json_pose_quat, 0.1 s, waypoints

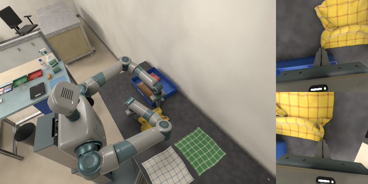R 384 146 28, 5 1 -100, -98 -18 -6, 2. L 614 186 30, 0 0 -100, -98 -18 0, 2. Base. Camera 320 -497 1150, 12 63 -77, 93 -35 -13
{"right": {"position": [0.384, 0.146, 0.028], "rotation": [0.022, -0.767, 0.641, -0.016], "gripper": 0.002}, "left": {"position": [0.614, 0.186, 0.030], "rotation": [0.000, -0.767, 0.641, 0.000], "gripper": 0.002}, "base": [0.000, 0.000, 0.000]}

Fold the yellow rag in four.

{"right": {"position": [0.386, 0.133, 0.060], "rotation": [0.026, -0.763, 0.646, -0.018], "gripper": 0.000}, "left": {"position": [0.616, 0.173, 0.063], "rotation": [0.002, -0.763, 0.646, 0.001], "gripper": 0.000}, "base": [0.000, -0.001, 0.000]}
